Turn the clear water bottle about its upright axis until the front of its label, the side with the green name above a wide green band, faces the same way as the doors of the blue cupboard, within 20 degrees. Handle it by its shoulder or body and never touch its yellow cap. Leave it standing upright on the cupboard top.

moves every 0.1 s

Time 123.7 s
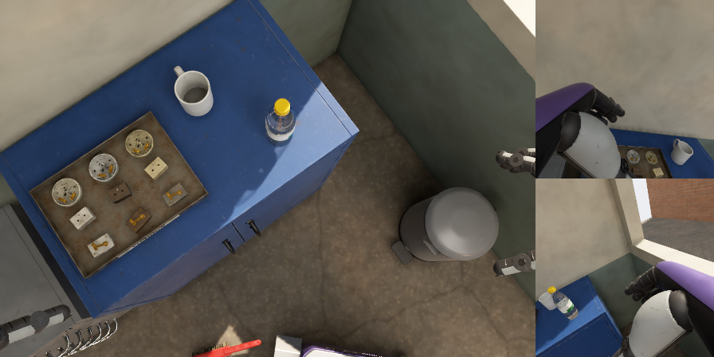C580 R612724276424565507516508598168t526482716i537682718m507683719r478684713l451681680e742742172 L400711251555560558571503429168t526518716i537318718m507317719r478316713l451319680e376773119

R500499499t500501500i500499500m500499500r500499500 L500499498
R494501504500499500500t500509501i500491501m500491500r500491500l500494504
R484504513501498500500t500512501i500486501m500488500r500488500l500491505
R473507522501496500500t500515501i500486500m500488500r500488500l500493504
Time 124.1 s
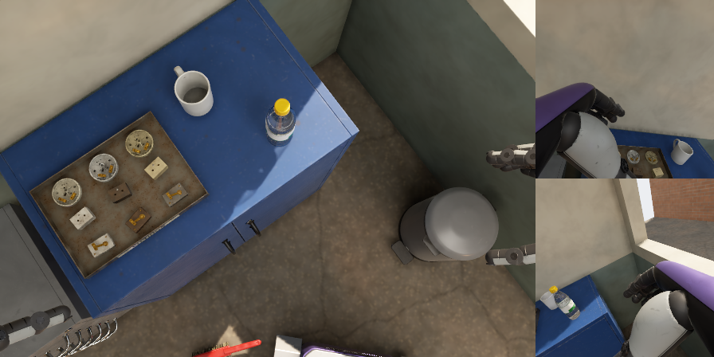C580 R609725279424565506514508599157t526490717i537673720m507675719r478676713l451675683e739743174 L401710251555560558571503429168t526518716i537318718m507317719r478316713l451319680e376773119

R465509529501495500500t500513500i500489500m500488500r500488500
R462511533502495500500t500513500i500488500m500488500r500488500l501492504
R462511533503496501500t500506500i500494500m500488500r500488500l501490504
R462510533503497501500t500506500i500495500m500495500r500495500l500490504
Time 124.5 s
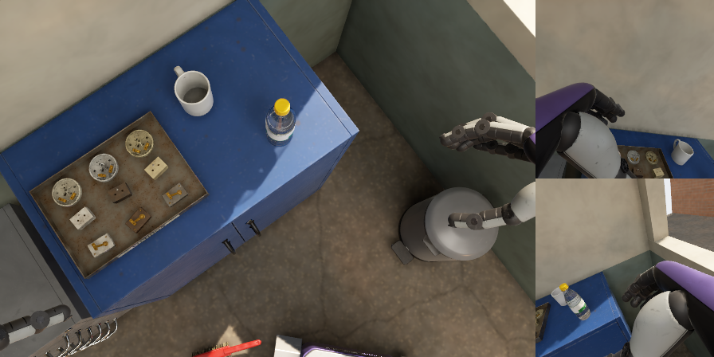C580 R591731295424565496501508600126t526505718i537658719m507658719r478659713l452663688e725743187 L400711251555560558571503429168t526518716i537318718m507317719r478316713l451319680e376773119

R463510533503498501500t500504500i500496500m500495500r500495500
R462511533504498501500t500504500i500498500m500499500l500496502e457508522
R462511533504499501500t500513501i500493501m500496500
R462511533504499501500t500504500i500498500m500499500
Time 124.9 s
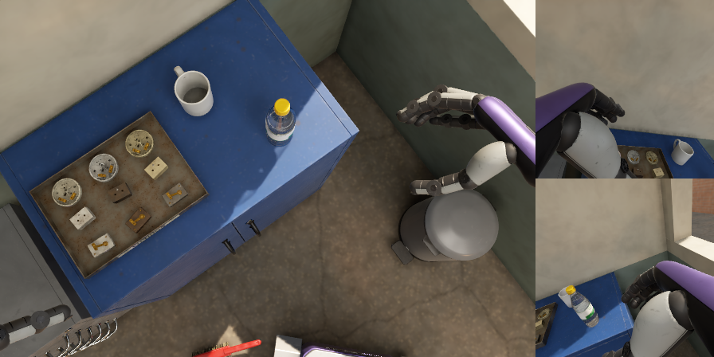C580 R574736310424565490492506599112t526515718i537652720m507655719r478656713l452657691e707742197 L401711251555560558571503429168t526518716i537318718m507317719r478316713l451319680e376773119

R462510533504499501500t500498500i500500499m500498500
R462511532504499501500i500503499
R462511533504499501500i500502500
R462511533504499501500
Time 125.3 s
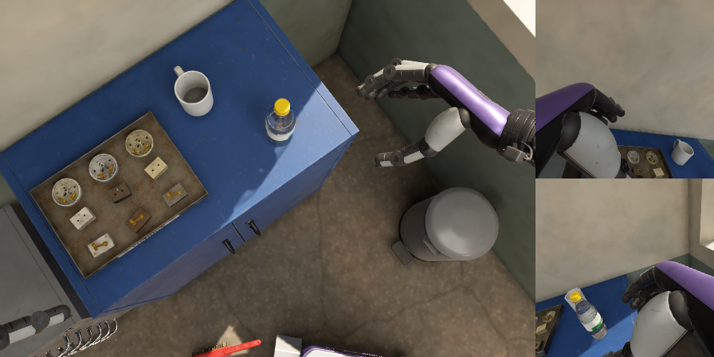C580 R559741323425564484483504598118t526510718i537654719m507654719r478655713l452656691e687738206 L401711251555560558571503430168t526518716i537318718m507317719r478316713l451319680e376773119

R463510532504500500500
R467509529504501500500
R472507523503502500500e456479509
R482505516503504500500e473481505
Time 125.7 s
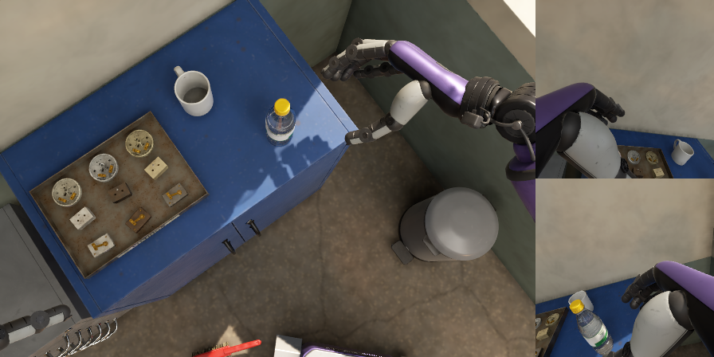C580 R543746336426563478474503597118t526510718i537654719m507654719r478655713l452656691e664729212 L400711251555560558571503429168t526518716i537318718m507317719r478316713l451319680e376773119

hold
R502498500503505499500
R502498498
hold
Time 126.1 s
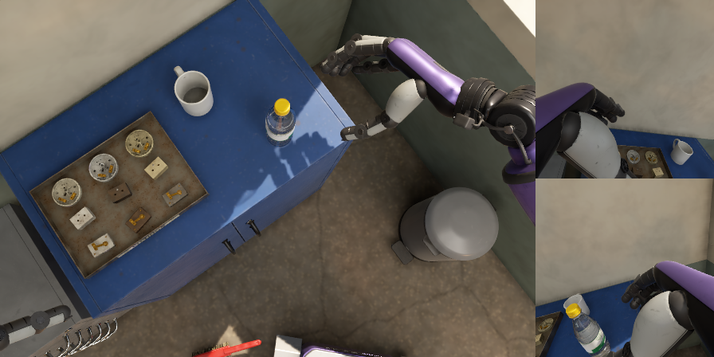C580 R543746337426565483478501598118t526510718i537654719m507654719r478655713l452656691e664727212 L401711251555560558571503429168t526518716i537318718m507317719r478316713l451319680e376773119

R494501497t500508500i500492500m500492500r500492500l500493500 L499500499
R485503495t500512500i500488500m500488500r500488500l500490500e482494501
R474507492t500511500i500488500m500488500r500488500l500490499e480488503
R466511491t500503500i500499500m500499500r500494500l499498499e477485503
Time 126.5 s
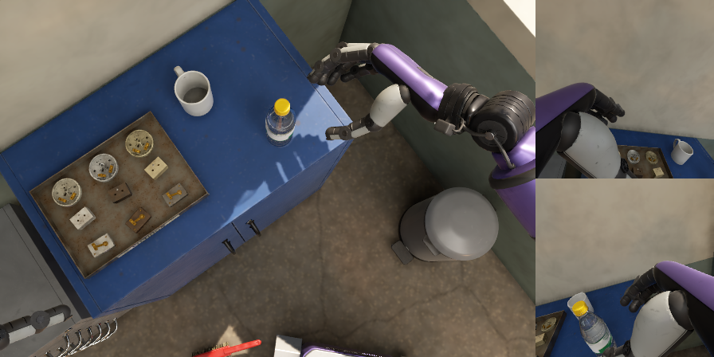C580 R534749336425564483478501598095t526521718i537642719m507642719r478643713l452645691e663725212 L400711251555560558571503429168t526518716i537318718m507317719r478316713l451319680e376773119

R464514491t501514499i500493500m500497499r500497500l499499500e473486503
R465516491t500499500i500499500m500499500e471489502
R468516491t500510499i500492499m500494499l500499500e471491501
R472515492t499496500i500501500m500499500e472493500
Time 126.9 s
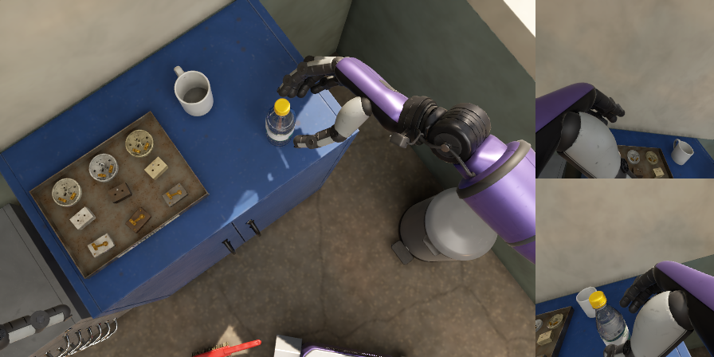C580 R519758332425564482477501597085t527527717i537638719m507640719r478642713l452644691e656720213 L400711252555560558571503429168t526518716i537318718m507317719r478316713l451319680e376773119

R479512493i500501500e473497500
R486508495m500501501e476503498
R492503497e479505498
R497500497
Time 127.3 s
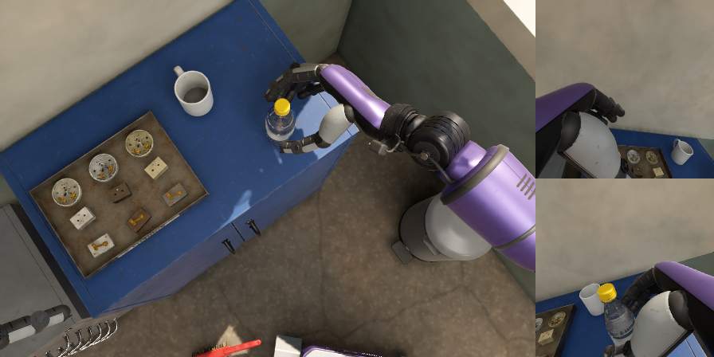C580 R513762331425564483478501598090t526524717i537640719m507640719r478642713l452644691e652718213 L401711251555560558571503429168t526518716i537318718m507317719r478316713l451319680e376773119

hold
hold
hold
hold
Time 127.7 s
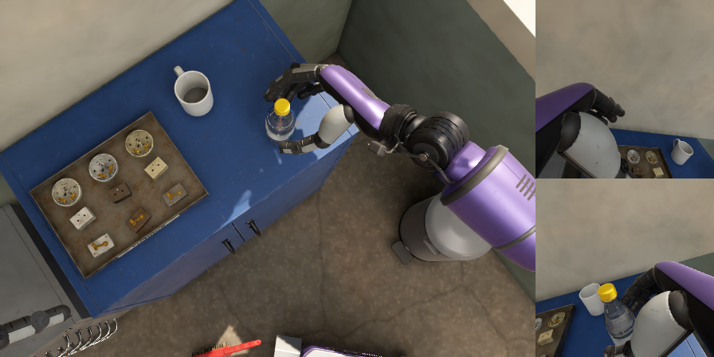C580 R513762331425564483479500598090t526524717i537640719m507640719r478642713l452644691e652718213 L400711251555560558571503429168t526518716i537318718m507317719r478316713l451319680e376773119

hold
R500496497
hold
hold
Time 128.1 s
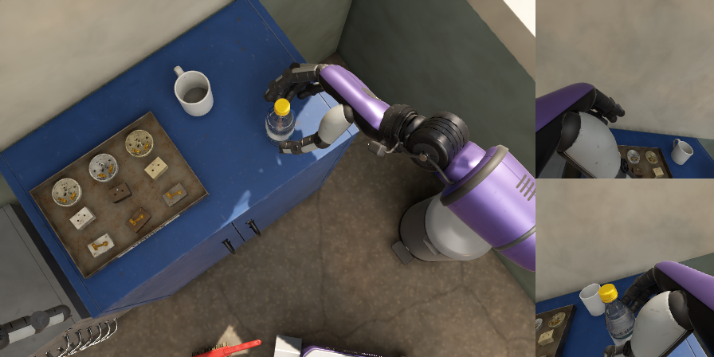C580 R513762331425564483479500598090t526524717i537640719m507640719r478642713l452644691e652717213 L400711251555560558571503429168t526518716i537318718m507317719r478316713l451319680e376773119

hold
Rt500505500i500496500m500495500r500496500l500495500
Ri500495500r500495500l500494500
Rt500505500i500495500m500495500r500495500l500494500
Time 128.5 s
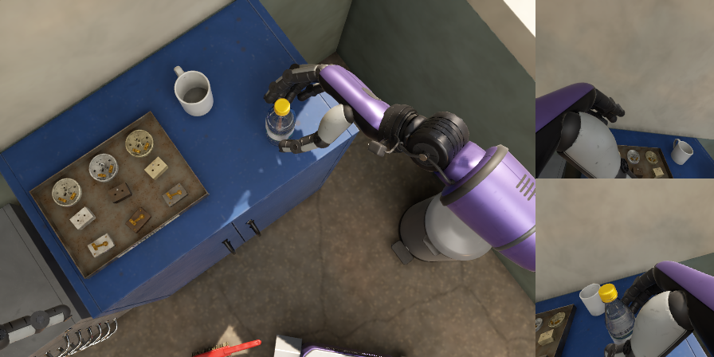C580 R513762331425564483479500598082t526528717i537636719m507636719r478638713l452639691e652717214 L400711251555560557571503429168t526518716i537318718m507317719r478316713l451319680e376773119

Rt500504500i500495500m500495500r500495500l500494500
Ri500495500m500495500r500495500l500494500
Rt500503500i500495500m500495500r500495500l500494500
Rt500503500i500495500m500495500r500495500l500494500
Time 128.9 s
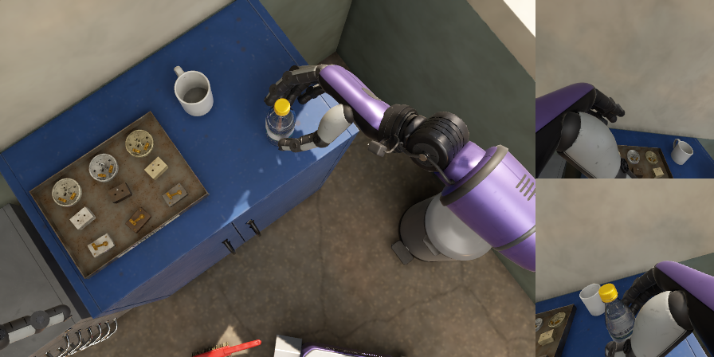C580 R512762331425564483479500598073t526531717i537631719m507631719r478632713l452633691e652717214 L400711251555560557571503429168t526518716i537318718m507317719r478316713l451319680e376773119

Rt500504500i500495500m500495500r500495500l500494500
Rt500504500i500495500m500495500r500495500l500494500
Rt500504500i500495500m500495500r500495500l500494500
Rt500504500i500495500m500495500r500495500l500495500
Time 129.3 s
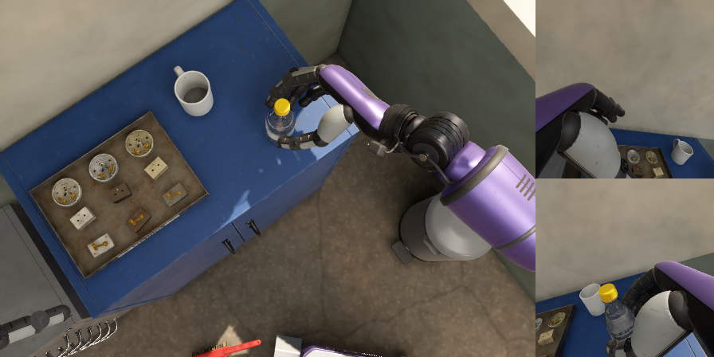C580 R513762331425564483479500598061t527536718i536624719m507624720r478625713l451624691e652717214 L400711251555560558571503429168t526518716i537318718m507317719r478316713l451319680e376773119

Rt500504500i500495500m500499500r500495500l500495500
Rt500504500i500495500r500495500l501495500
Rt500502500i500499500m500498500r500494500l501498500
Rt500506499i500498499m500496499
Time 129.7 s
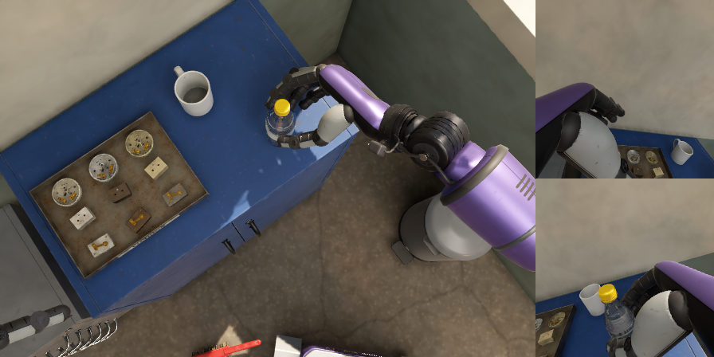C580 R513762331425564483479500598058t526538718i537621720m507623720r478618713l452620691e652717214 L400711251555560558571503429168t526518716i537318718m507317719r478316713l451319680e376773119

Rt501511498i500495499m500495499l500501500
Rt501513498i500494499
R501498497500505500500t501514498i500492499m500495499r500499500l500499500
R501498496500509500500m500494499r500498500
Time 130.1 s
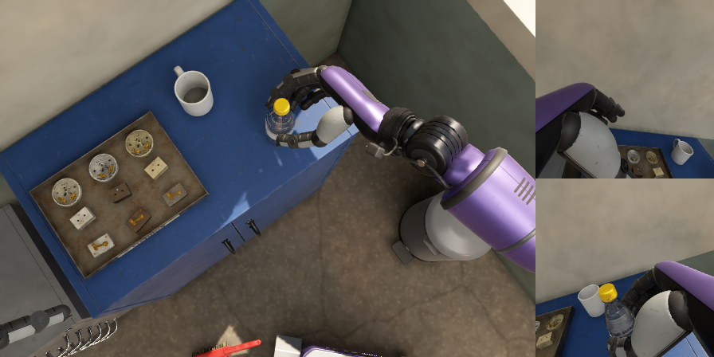C580 R512762331424564487484501599054t527541717i537620719m507622720r478616713l452620691e654716214 L400711252555560557570503429168t526518716i537318718m507317719r478316713l451319680e376773119

R501497495501510499500
R500498495500510499500l500499500
R500498495499510499500e495490501
R500499495499511499500e493498501
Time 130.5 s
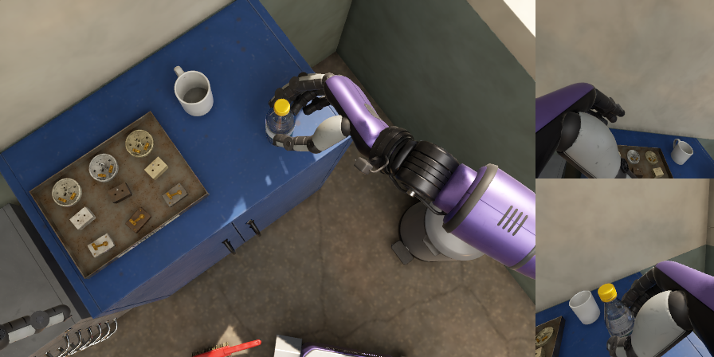C580 R513762331423564500500500600053t527541717i537620719m507621720r478615713l452619691e660705214 L400711251555560557570503429168t526518716i537318718m507317719r478316713l451319680e376773119

R500499495499511499500e493504500
R499500494499511499500e492511500
R499500494499512499500e489518501
R498500493499514499500e487518500
